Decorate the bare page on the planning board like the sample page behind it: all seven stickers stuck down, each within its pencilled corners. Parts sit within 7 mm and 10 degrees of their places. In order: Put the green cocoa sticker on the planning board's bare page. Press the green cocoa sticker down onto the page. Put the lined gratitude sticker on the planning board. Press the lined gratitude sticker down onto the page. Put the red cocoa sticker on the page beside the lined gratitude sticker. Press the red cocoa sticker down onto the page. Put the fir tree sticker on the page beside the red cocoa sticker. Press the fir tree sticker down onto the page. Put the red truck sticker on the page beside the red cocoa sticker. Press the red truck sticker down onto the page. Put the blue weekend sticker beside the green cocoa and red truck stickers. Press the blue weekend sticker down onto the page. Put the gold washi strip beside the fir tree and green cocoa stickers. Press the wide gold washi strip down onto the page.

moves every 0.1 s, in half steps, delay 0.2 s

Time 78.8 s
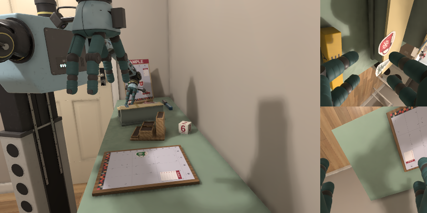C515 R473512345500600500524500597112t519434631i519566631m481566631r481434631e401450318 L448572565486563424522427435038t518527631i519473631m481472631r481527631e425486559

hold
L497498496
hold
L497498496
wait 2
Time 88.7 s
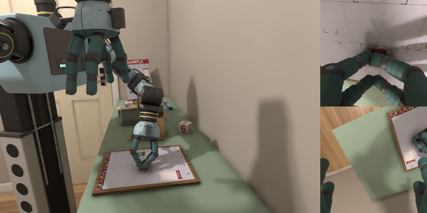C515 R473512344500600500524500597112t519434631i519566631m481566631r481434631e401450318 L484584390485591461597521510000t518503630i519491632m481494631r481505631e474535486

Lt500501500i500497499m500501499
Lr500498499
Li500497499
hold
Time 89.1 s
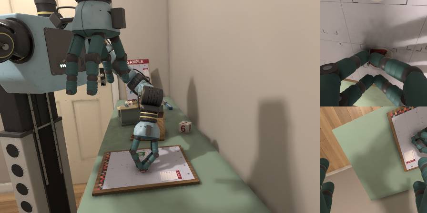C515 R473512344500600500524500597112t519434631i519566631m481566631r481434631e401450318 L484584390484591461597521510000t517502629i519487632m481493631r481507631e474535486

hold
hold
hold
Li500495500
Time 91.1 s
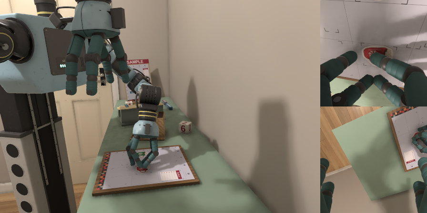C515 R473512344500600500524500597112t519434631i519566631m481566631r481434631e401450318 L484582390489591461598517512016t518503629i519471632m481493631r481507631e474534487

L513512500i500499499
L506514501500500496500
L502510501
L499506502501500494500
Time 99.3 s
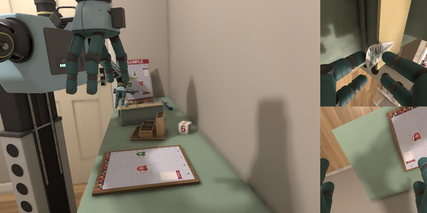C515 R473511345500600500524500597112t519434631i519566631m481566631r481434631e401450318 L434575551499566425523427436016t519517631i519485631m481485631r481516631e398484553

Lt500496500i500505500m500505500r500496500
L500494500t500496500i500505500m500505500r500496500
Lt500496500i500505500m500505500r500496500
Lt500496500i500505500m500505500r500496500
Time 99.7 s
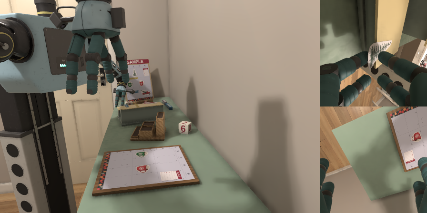C515 R473512345500600500524500597112t519434631i519566631m481566631r481434631e401450318 L433574551499566425523427436006t519512631i519490631m481491631r481512631e397484553

L499498497t500496500r500501500
Lt500498500
Lt500497498i500507497m500505497r500494498
Lt500493496i500513493m500511494r500487495
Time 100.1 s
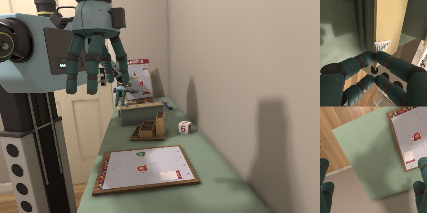C515 R473511345500600500524500597112t519434631i519566631m481566631r481434631e401450318 L434574551499566425523427436000t519508631i519493632m481495631r481510631e397484553

Lt500491495i500517490m500515491r500483492
hold
Li500515492m500514493
hold
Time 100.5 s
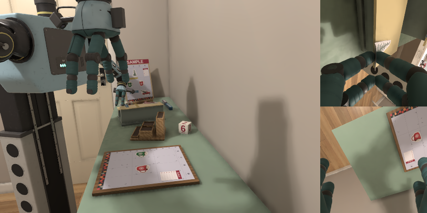C515 R473511345500600500524500597112t519434631i519566631m481566631r481434631e401450318 L434574551499566425523427436000t519507630i519495631m481497630r481508630e397483553

L498498499
L498486499
L501470498
L512450493502498501500
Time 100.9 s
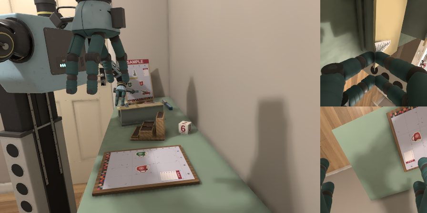C515 R473511345500600500524500597112t519434631i519566631m481566631r481434631e401450318 L434574551499566425523427436000t519507630i519495630m481497630r481508630e397483553

L528438483504496502500
L557430465509492504500
L580430450513486504500
L600434436517480506500e491460487
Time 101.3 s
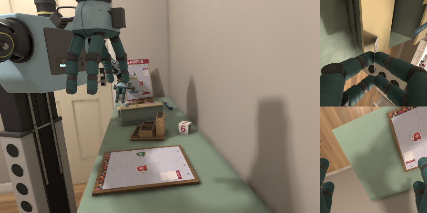C515 R473511345500600500524500597112t519434631i519566631m481566631r481434631e401450318 L436566550499567426524428435000t519507630i519495630m481497630r481508630e395477551

L608442428517476506500e498466490
L612448421516474508500
L609454418516474508500
L609460413515472510500
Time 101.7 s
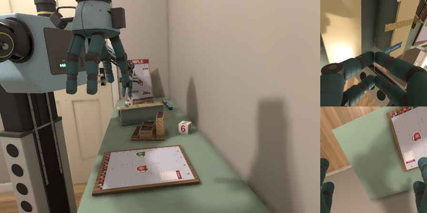C515 R473512344500600500524500597112t519434631i519566631m481566631r481434631e401450318 L453556540504574433533436431000t519507630i519495630m481497630r481508630e395470550

L609466409515470510500
L609470404514470509500
L607474403514468509500
L605476400512468508500
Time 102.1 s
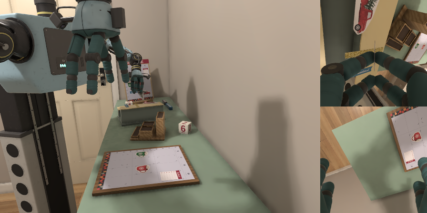C515 R473512345500600500524500597112t519434631i519566631m481566631r481434631e401450318 L471550526508581442548445431000t519507630i519495630m481497630r481508630e402465551

L602480396512466508500
L599482393509466509500e600512518
L595486388507466508500e608526517
L591490386505464507500e611544514
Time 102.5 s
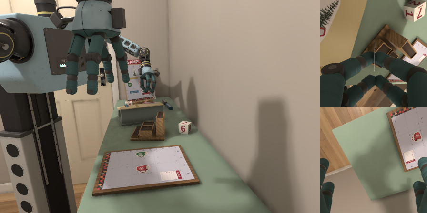C515 R473512344500600500524500597112t519434631i519566631m481566631r481434631e401450318 L488546510512586450562454437000t519507630i519495630m481497630r481508630e417464554

L588494383506464505500e620572510
L584498378505464504500
L580502377503464504500
L577506375501464503500
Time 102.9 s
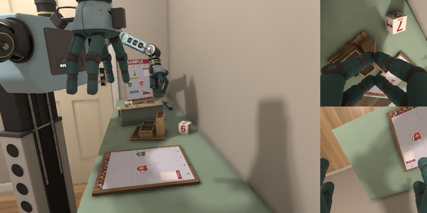C515 R473512344500600500524500597112t519434631i519566631m481566631r481434631e401450318 L503545492516589457576461447000t519507630i519495630m481497630r481508630e436474556

L571510372501464503500
L564514369501462503500
L555518364502464501500
L543524361502464501500
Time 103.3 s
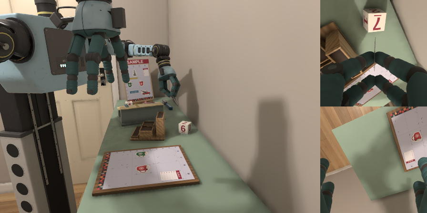C515 R473512345500600500524500597112t519434631i519566631m481566631r481434631e401450318 L515546472521590462585464462000t519507630i519495630m481497630r481508630e456502549

L533528358502466501500
L525534358500468500500
L516540359501468498500
L504548360501470498500
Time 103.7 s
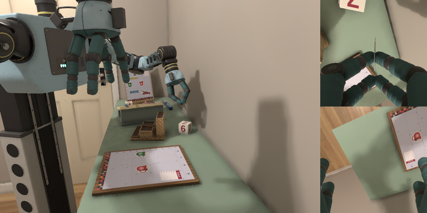C515 R473512344500600500524500597112t519434631i519566631m481566631r481434631e401450318 L523551450526591467592466480000t519507630i519495630m481497630r481508630e472518529

L494552361501472498500
L483556365501472498500
L474562371501474498500
L462566377501476498500
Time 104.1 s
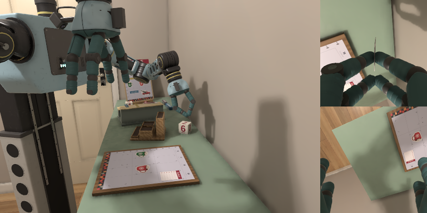C515 R473512344500600500524500597112t519434631i519566631m481566631r481434631e401450318 L524558427531591473594467495000t519507630i519495630m481497630r481508630e478526508

L454568389499478497500
L446562414499484497500
L442552441498488499500
L438538468498494504500
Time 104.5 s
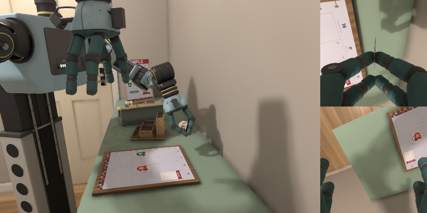C515 R473512344500600500524500597112t519434631i519566631m481566631r481434631e401450318 L519569407535591477594466508000t519507630i519495630m481497630r481508630e477531491

L439528484498498508500
L442526492497500521500
L449530495496500531500
L462530497495500538500
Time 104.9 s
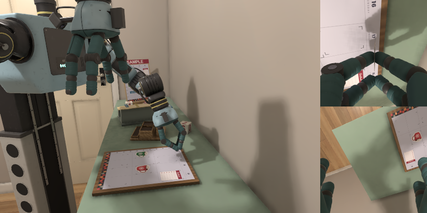C515 R473512344500600500524500597112t519434631i519566631m481566631r481434631e401450318 L509576401533592478594468512000t519507630i519495630m481497630r481508630e474535487

L474526498496500536500
L485516499497500525500
hold
L496502503
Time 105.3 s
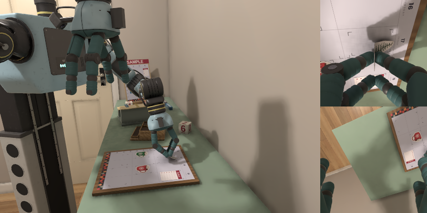C515 R473512344500600500524500597112t519434631i519566631m481566631r481434631e401450318 L503581400515596476598488513000t519507630i519495630m481497630r481508630e473536486

hold
hold
hold
hold
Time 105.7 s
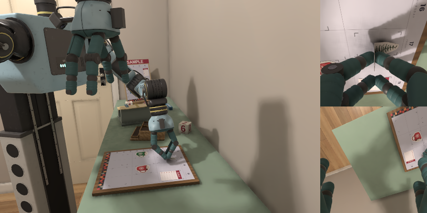C515 R473512344500600500524500597112t519434631i519566631m481566631r481434631e401450318 L502581400512596476599491513000t519507630i519495630m481497630r481508630e473536486

L500500504
L499498506
hold
hold
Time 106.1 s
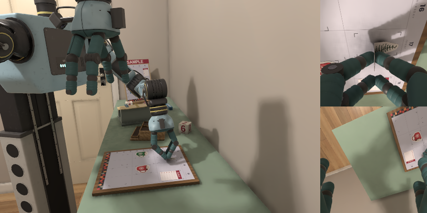C515 R473512344500600500524500597112t519434631i519566631m481566631r481434631e401450318 L502581400512596476599491513000t519507630i519495630m481497630r481508630e473536486

hold
hold
hold
L499506502497500514500
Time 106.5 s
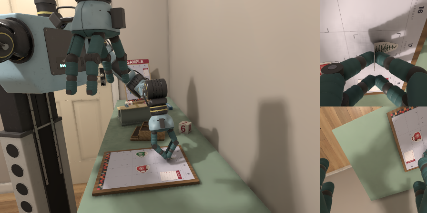C515 R473512344500600500524500597112t519434631i519566631m481566631r481434631e401450318 L502581401512596476599491513000t519507630i519495630m481497630r481508630e473536487

L501510503496500527500
L503514504495500538500
L505514504495500538500
L505512504495500533500
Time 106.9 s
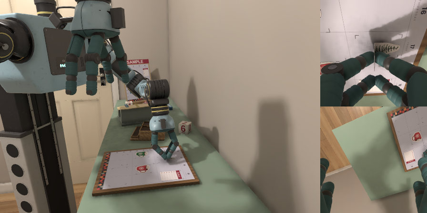C515 R473512344500600500524500597112t519434631i519566631m481566631r481434631e401450318 L502582401503597474599500513000t519507630i519495630m481497630r481508630e473536486

L503510504496500527500t500493497i500516491
L501508503
L499506502498500508500
Lt500495499i500518490
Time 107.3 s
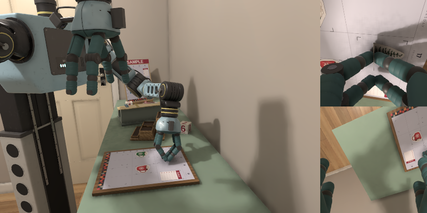C515 R473512344500600500524500597112t519434631i519566631m481566631r481434631e401450318 L503584401485595472597519512000t518506629i519494631m481497630r481508630e474535483

hold
hold
Lt500500499i500497500m500499500r500499500
Lm500499500r500499500
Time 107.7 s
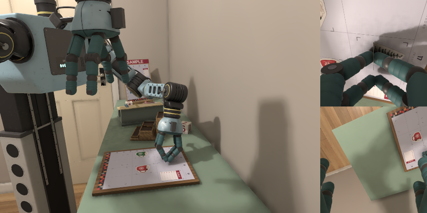C515 R473512344500600500524500597112t519434631i519566631m481566631r481434631e401450318 L503584401483595472597521512000t518506629i519494631m481497630r481508630e474535483

Lm500501500r500499500
Lt500500501i500497500r500499500
Lt500500501
Li500497499m500502499r500499499
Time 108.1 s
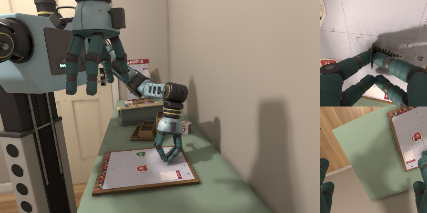C515 R473512344500600500524500597112t519434631i519566631m481566631r481434631e401450318 L503585401483595472597521512000t518506628i519491631m481495631r481509631e474535483

hold
hold
hold
hold
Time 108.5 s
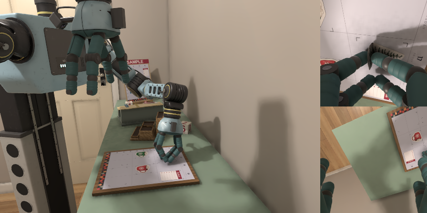C515 R473512344500600500524500597112t519434631i519566631m481566631r481434631e401450318 L503585401483595472597521512000t518504628i519488631m481495631r481509631e474535483

Li500495501
Li500494501
Li500494502
Li500494501
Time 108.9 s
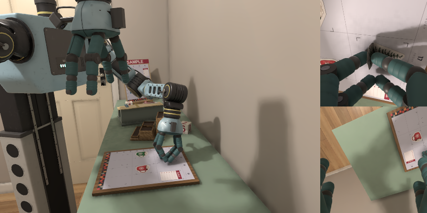C515 R473512344500600500524500597112t519434631i519566631m481566631r481434631e401450318 L503585401483595472597521512002t518504628i519487631m481495631r481510631e474535483

Li500494501
hold
Li500496500
hold
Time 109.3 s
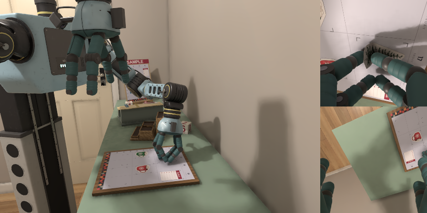C515 R473512344500600500524500597112t519434631i519566631m481566631r481434631e401450318 L503585401483595472597521512006t518504628i519482632m481495631r481510631e474535483

Li500496500
Li500496500
Li500496500
Li500496500
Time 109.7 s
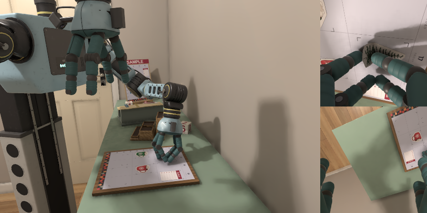C515 R473512344500600500524500597112t519434631i519566631m481566631r481434631e401450318 L503584401483595472597521512011t518505628i519478632m481495631r481510631e474535483

Li500496500
Li500495500
Li500495500
Li500495500
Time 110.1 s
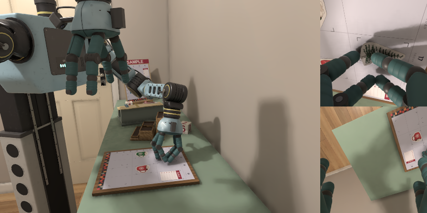C515 R473512344500600500524500597112t519434631i519566631m481566631r481434631e401450318 L503584401483595472597521512015t518505628i519473632m481495631r481510631e474535483

Li500495499
L499492502500500496500
L499484502501500494500i500498500
L512484503501500489500
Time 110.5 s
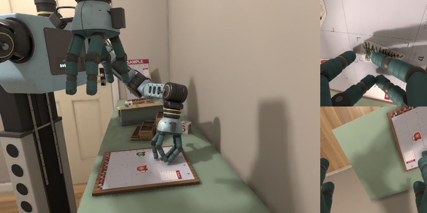C515 R473512344500600500524500597112t519434631i519566631m481566631r481434631e401450318 L503584401483595472597521512021t518505628i519468632m481495631r481510631e474535483

L523492507501500489500i500499500
L528502507501500489500
L523510507500500491500i500499499
L515512505501500494500i500499499
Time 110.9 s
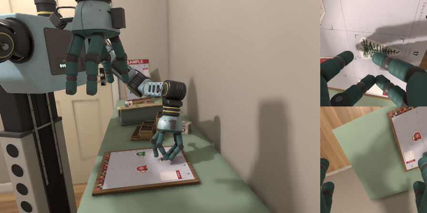C515 R473512344500600500524500597112t519434631i519566631m481566631r481434631e401450318 L505583401488595473598516512023t518505629i519466632m481495631r481510631e474534483

L507512504
L501508503500500496500i500499500
L497506501500500491500
L495502502502500479500
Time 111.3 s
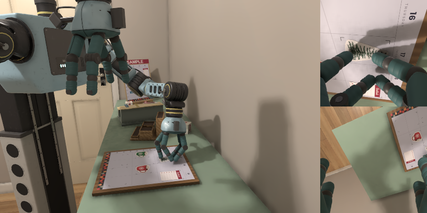C515 R473512344500600500524500597112t519434631i519566631m481566631r481434631e401450318 L508585402491596473598512512023t518504628i519465631m481495631r481510631e475534483

L493500501505500467500
L493498501505500467500
L493498501503500475500
L495496502501500485500
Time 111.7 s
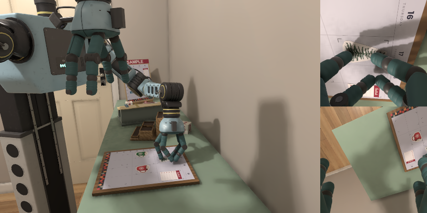C515 R473512344500600500524500597112t519434631i519566631m481566631r481434631e401450318 L508584402503597475599500512025t518505629i519464631m481495631r481510631e474535485

L496488503501500489500
L496472503501500489500
L496456503501500489500
L495458502500500491500
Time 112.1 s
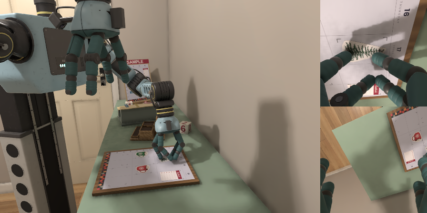C515 R473512344500600500524500597112t519434631i519566631m481566631r481434631e401450318 L507583402512596476599491512025t518505629i519464631m481495631r481510631e474535487

hold
hold
hold
hold
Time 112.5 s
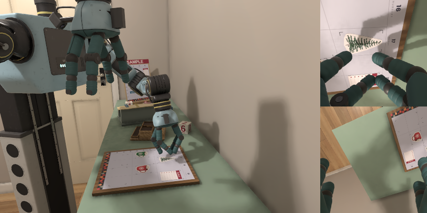C515 R473512344500600500524500597112t519434631i519566631m481566631r481434631e401450318 L507577402516596476598486512025t518505629i519464631m481495631r481510631e475534487

L498478508500502500500t500519502i500511500m500480500r500515500
L498456519500504500500t500522502i500509500m500477500r500518500
L496432545500510500500m500480500
L494418571500518500500r500508500
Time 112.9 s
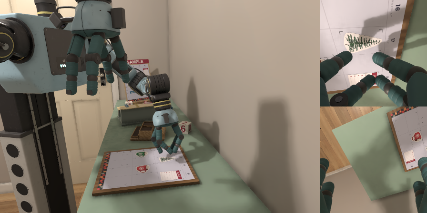C515 R473512344500600500524500597112t519434631i519566631m481566631r481434631e401450318 L507576402516596476598486512030t518515630i519469631m481488631r481515631e476533488

L491418596500524500500
L489424613500530500500
L486436624500532500500
L483446632500536500500
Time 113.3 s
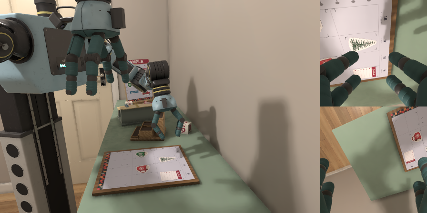C515 R473512344500600500524500597112t519434631i519566631m481566631r481434631e401450318 L506563413514596474599486502038t518527631i519473631m481473631r481526631e477530500

L481456635501538498500
L479464639501540498500
L476470640499540497500
L475474639499542497500
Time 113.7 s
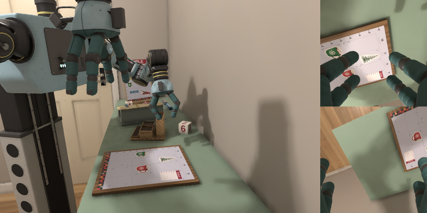C515 R473512344500600500524500597112t519434631i519566631m481566631r481434631e401450318 L504554434510595471597485483038t518527631i519473631m481473631r481527631e473524521

L474478641498542495500
L474482641496544494500
L471486642493544492500
L467490640491546491500
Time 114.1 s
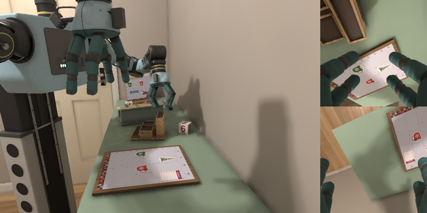C515 R473512344500600500524500597112t519434631i519566631m481566631r481434631e401450318 L500550456506595468590482461038t518527631i519473631m481473631r481527631e460512543

L466492637490546488500e388262557
L468492638487544485500e388280519
L472494640484540483500e396334494
L475496643479538483500
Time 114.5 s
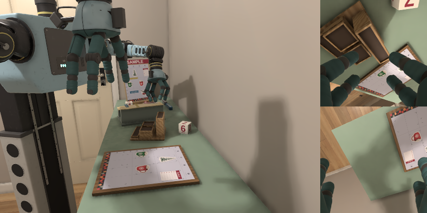C515 R473511345500600500524500597112t519434631i519566631m481566631r481434631e401450318 L495549479501593463576475440038t518527631i519473631m481473631r481527631e442477555

L472500644475538483500
L468506643473540482500
L467512642470540483500
L466518639469540485500
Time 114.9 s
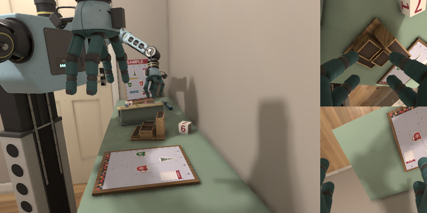C515 R473512344500600500524500597112t519434631i519566631m481566631r481434631e401450318 L490548502501587451559460430038t518527631i519473631m481473631r481527631e426464554

L465524636469538487500
L465532632468536489500
L466546624468534489500
L471556610469532491500
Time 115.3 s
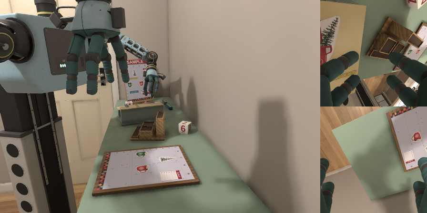C515 R473512344500600500524500597112t519434631i519566631m481566631r481434631e401450318 L485551524496577437539443428038t518527631i519473631m481473631r481527631e423469556

L481562580474526494500
L491556545482518496500
L497540516490512497500
hold
